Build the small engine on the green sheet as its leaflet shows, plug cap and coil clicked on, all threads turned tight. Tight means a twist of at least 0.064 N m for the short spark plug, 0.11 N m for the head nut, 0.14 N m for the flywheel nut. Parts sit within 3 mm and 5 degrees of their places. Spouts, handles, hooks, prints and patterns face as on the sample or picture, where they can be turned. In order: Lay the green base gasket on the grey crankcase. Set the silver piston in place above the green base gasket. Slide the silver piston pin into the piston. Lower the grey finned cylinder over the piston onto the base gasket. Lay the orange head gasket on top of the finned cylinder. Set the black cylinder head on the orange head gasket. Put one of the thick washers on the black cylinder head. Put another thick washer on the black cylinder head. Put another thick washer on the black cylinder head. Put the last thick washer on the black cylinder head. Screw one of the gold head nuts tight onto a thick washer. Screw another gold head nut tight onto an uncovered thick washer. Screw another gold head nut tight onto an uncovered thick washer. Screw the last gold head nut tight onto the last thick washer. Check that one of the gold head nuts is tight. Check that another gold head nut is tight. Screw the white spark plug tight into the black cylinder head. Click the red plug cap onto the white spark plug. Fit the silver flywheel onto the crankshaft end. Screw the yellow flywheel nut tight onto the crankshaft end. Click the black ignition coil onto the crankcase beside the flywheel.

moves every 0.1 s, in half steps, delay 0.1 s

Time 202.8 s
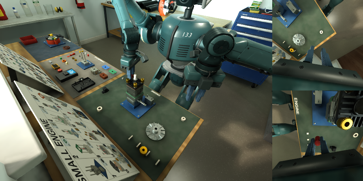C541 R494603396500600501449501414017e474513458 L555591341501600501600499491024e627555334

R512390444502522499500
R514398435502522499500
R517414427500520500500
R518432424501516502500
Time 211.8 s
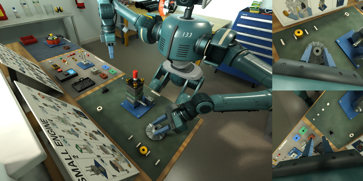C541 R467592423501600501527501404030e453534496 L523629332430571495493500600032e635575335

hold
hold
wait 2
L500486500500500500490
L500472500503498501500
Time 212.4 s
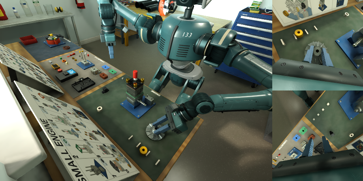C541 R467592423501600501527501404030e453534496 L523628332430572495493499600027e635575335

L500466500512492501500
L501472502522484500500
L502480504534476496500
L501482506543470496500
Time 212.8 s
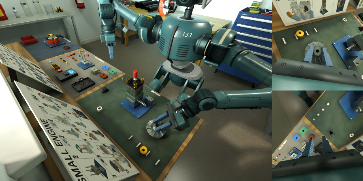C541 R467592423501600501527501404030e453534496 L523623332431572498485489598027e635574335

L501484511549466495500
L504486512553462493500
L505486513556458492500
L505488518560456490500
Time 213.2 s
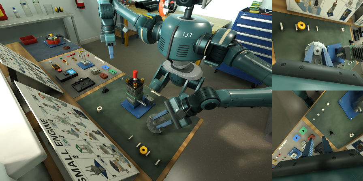C541 R467592423501600501527501404030e453534496 L524620335434575508456453577027e635573334

L505490522563456486500
L505494522562454484500e494490496
L503500523563452482500
L503502523562452480500
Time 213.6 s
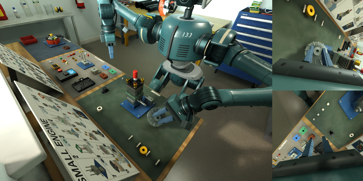C541 R467592423501600501527501404030e453534496 L525618339437575519434435538027e634572334

L501504524561454478500
L501504524560454476500
L499506525558454473500
L497506521557456471500
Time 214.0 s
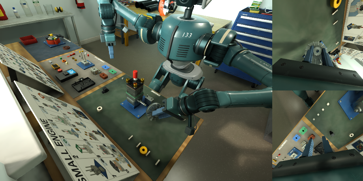C541 R467592423501600501527501404030e453534496 L525620344442575532419446479027e631572333

L497506520553458471500
L496506518549460473500
L495504516545462473500
L495504516541466475500
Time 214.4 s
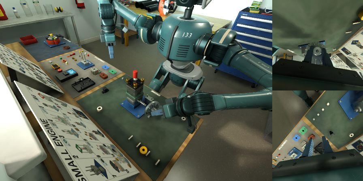C541 R467592423501600501527501404030e453534496 L524621348446573542423477441027e628573332

L492504515534474478500
L491506513528480484500
L488506515517488489500
L488506515507494496500
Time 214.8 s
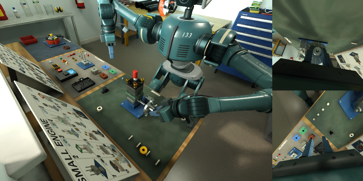C541 R467592423501600501527501404030e453534496 L522622351448571548431499427027e624573331

L492502511502498499500
L497500504
hold
hold
L495498503e495492498
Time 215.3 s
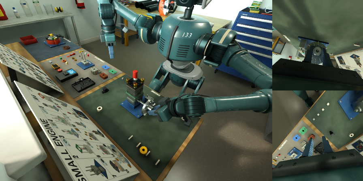C541 R467592423501600501527501404030e453534496 L521623352448571548432500427027e623573331

L490498507
L489498510
L491498509
R500500500
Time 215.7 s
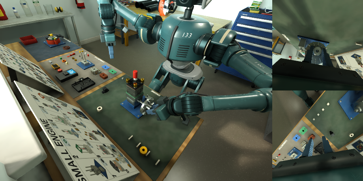C541 R467592423501600501527501404030e453534496 L519623354448571548432500427027e621572331

hold
hold
L491498509
L480500519
L472500525
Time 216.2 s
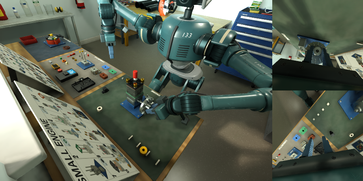C541 R467592423501600501527501404030e453534496 L517622355448571548432500427027e619572330

L472498525
L479498520
L487498513
L494500505
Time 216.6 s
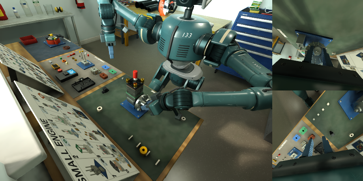C541 R467592423501600501527501404030e453534496 L512622360448571548432500427027e615572330

hold
hold
L498500501500500500513
hold
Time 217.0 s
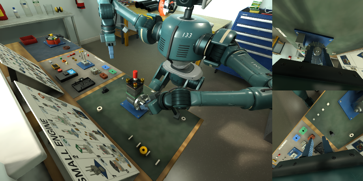C541 R467592423501600501527501404030e453534496 L512622360448571548432500427027e614572329

hold
hold
hold
hold
L512488492
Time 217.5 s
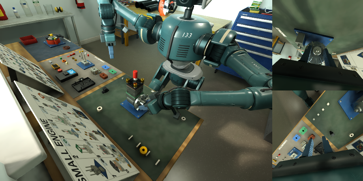C541 R467592423501600501527501404030e453534496 L512622360448571548432500427040e614572329

L521472480
L534452465499500498500
L540444455496500493500
L536452446485500479500
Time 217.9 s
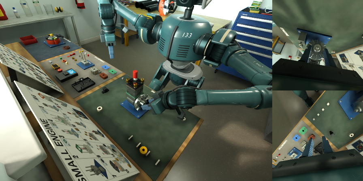C541 R467592423501600501527501404030e453534496 L516617357449571548432500427040e618570330

L522470442475498463500
L508484436467496452500
L501496430464496447500
L493502429461496446500
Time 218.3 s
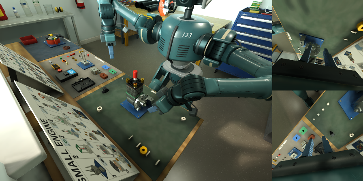C541 R467592423501600501527501404030e453534496 L521610345466587535433504425040e615561330

L490508431459494447500
L486512433457494446500e383456526
L482516433457496446500e377468535
L480518434458496447500
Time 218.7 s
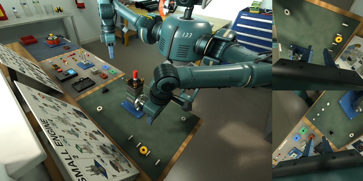C541 R467592423501600501527501404030e453534496 L519611328507600505439508421040e586549335

L479520437456496448500
L482524442456496448500
L480530447457496450500
L481536454460498457500
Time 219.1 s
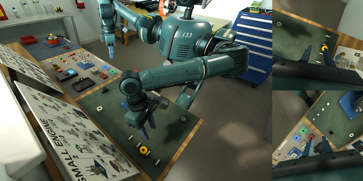C541 R467592423501600501527501404030e453534496 L515615315543587477444505417040e560554346

L484540463468500467500
L489538479480500479500
L494532492491500491500
L496520497
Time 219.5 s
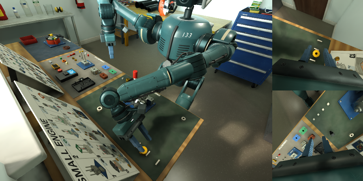C541 R467592423501600501527501404030e453534496 L512622309560571463446501416040e548567356

L499510498
hold
hold
L501512502499500498503
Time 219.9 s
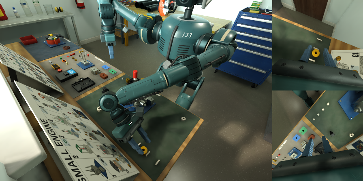C541 R467592423501600501527501404030e453534496 L512624309559571462446500416040e548567356

L501524502
L501536502
L500536500500502500500
L500530500
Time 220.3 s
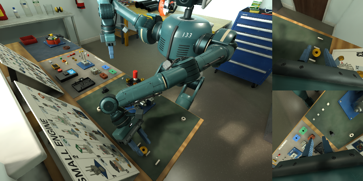C541 R467592423501600501527501404030e453534496 L512629309560570461446500416043e547571357

L500520500
L500510500
hold
hold
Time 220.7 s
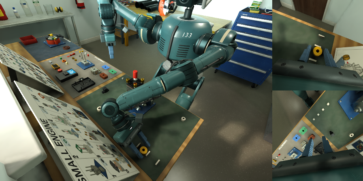C541 R467592423501600501527501404030e453534496 L512633309560570461445500416043e546573358

hold
L500500500500500500478
hold
hold
hold
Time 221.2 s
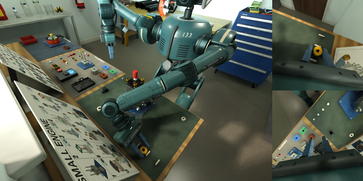C541 R467592423501600501527501404030e453534496 L512633309560570461445500416029e546573358

hold
hold
hold
L500500500500500500490
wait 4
L499484498
L500470500503500501500
L504456507509498509500
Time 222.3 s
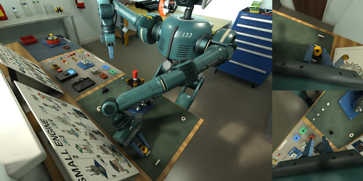C541 R467592423501600501527501404030e453534496 L512630309560570461445501417029e547571357

L506454517520496517500
L513458529532494528500
L515470542541494537500
L519478551546494542500
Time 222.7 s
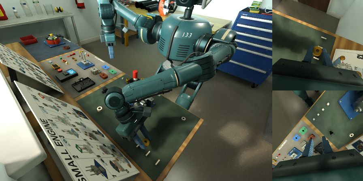C541 R467592423501600501527501404030e453534496 L514622315546586479447507416029e560558346

L520486557548494541500
L519492560549492540500
L518496563550492542500
L516498563550492542500e600516463
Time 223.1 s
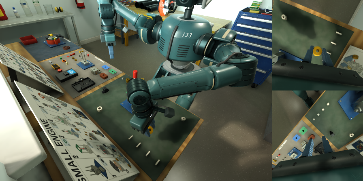C541 R467592423501600501527501404030e453534496 L518620327518598512447520418029e581556335

L516500563550494542500
L512502563549494540500
L509504563549492540500
L507506562549492540500
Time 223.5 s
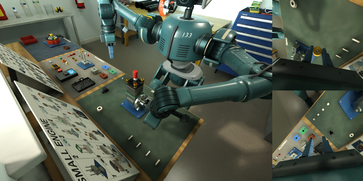C541 R467592423501600501527501404030e453534496 L521620340489589545443531424029e600563330

L503506559546494537500
L496508558539496532500
L489510553528496524500
L484510539516498514500
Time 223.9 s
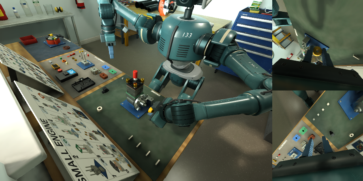C541 R467592423501600501527501404030e453534496 L520621352469568566438538431029e610573329

L483510524
L488506513503500501500
hold
L500500500
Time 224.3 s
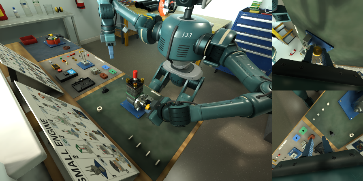C541 R467592423501600501527501404030e453534496 L518622356467565568437538432029e609575329

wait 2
L497500504498500501500
L495500507
L493500508497500499500
L491500509
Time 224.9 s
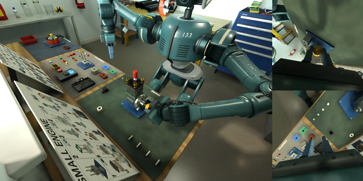C541 R467592423501600501527501404030e453534496 L517622357467566567437538432029e609575329

L491500509
L492502506
L496500504
hold
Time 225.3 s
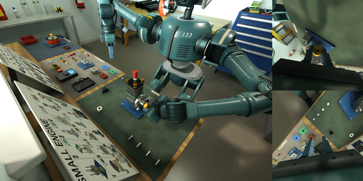C541 R467592423501600501527501404030e453534496 L516622358467567567437537432029e608575329

hold
L499500503496502504500
L498500501490502512500
L498500501480500519500
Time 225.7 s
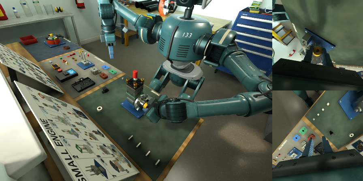C541 R467592423501600501527501404030e453534496 L516622358465568565436533431029e609575329

L498500501472500525500
L498500501472502528500
L498500501474502524500
L498500501482502518500
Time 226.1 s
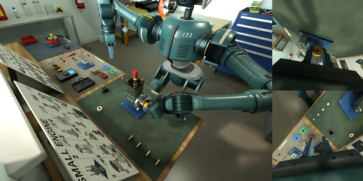C541 R467592423501600501527501404030e453534496 L515622358454571553432510427029e614574330

L498500501490502512500
hold
hold
L499500503500502500510
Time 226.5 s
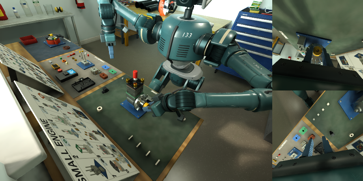C541 R467592423501600501527501404030e453534496 L515622358449571548432501427029e617573330

L499500503500502500503
hold
hold
hold
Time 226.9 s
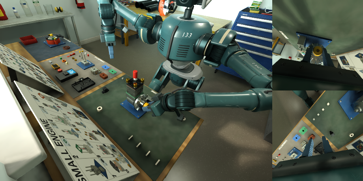C541 R467592423501600501527501404030e453534496 L515622358449571548432500427032e617573330

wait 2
L500500500490500489500
L498502501480500479500
L498500501471500470500
L500500500466500463500
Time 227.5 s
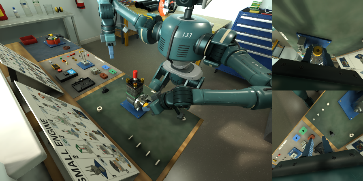C541 R467592423501600501527501404030e453534496 L515623358455578543431501427032e614570329

L502492499462500461500e425430507
L503488496463500463500
L497500495477498476500
L489522496
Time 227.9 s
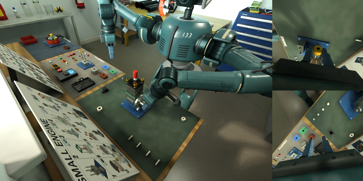C541 R467592423501600501527501404030e453534496 L515621358480596519431500427032e598556331

L488554506499500498500
L484572513
L489556514
L501518511
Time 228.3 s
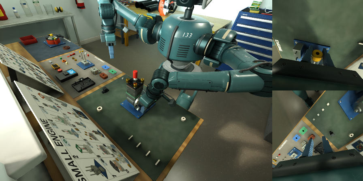C541 R467592423501600501527501404030e453534496 L513632359482597517432501427032e593561331

L513468503
L517434494
L518424486
L512440485
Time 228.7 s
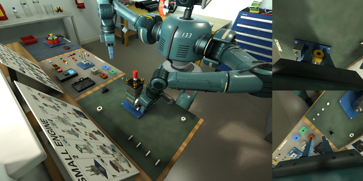C541 R466592423501600501527501404030e453534496 L514627359482597517432500427032e595558331

L500486491
L488530499
L484568508
L484574513
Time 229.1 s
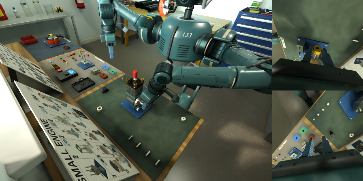C541 R467592423501600501527501404030e453534496 L515623357482597517432500427032e597557331

L491552513
L501516511
L513468503e518476500
L517434494
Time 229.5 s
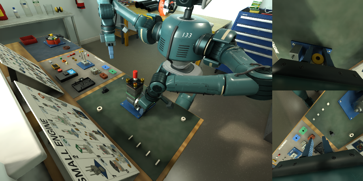C541 R467592423501600501527501404030e453534496 L513632360482597517432500427032e594560331

L518424486
L513442487
L502486490
L487528497
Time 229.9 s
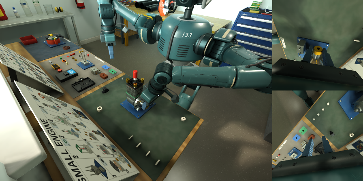C541 R467592423501600501527501404030e453534496 L516620357482597517432500427032e598555331

L482566509
L482574514
L491554513
L503516510
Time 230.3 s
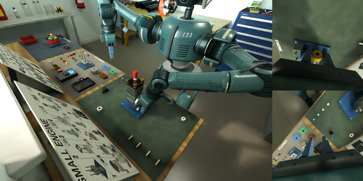C541 R467592423501600501527501404030e453534496 L513632359482597517432500427032e593561331

L514468502
L517436494
L519424488
L512440485
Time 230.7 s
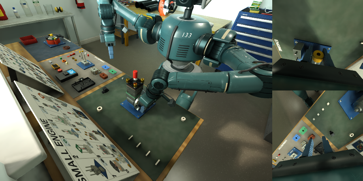C541 R466592423501600501527501404030e453534496 L514625359481597517432500427032e597557331

L502484490
L489528496
L484566508e473522500
L484576513
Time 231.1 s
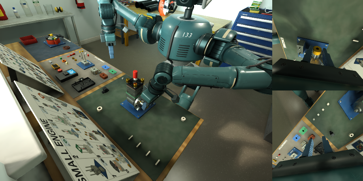C541 R467592423501600501527501404030e453534496 L515624358482597517432501427032e595558331

L489554514
L501516511
L513468503
L517436494
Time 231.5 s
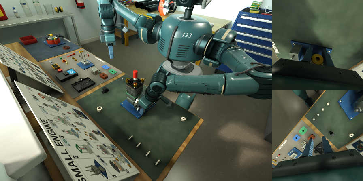C541 R467592423501600501527501404030e453534496 L513632360482597517432500427032e594560331

L518424486
L512438485
L502484490
L490528498
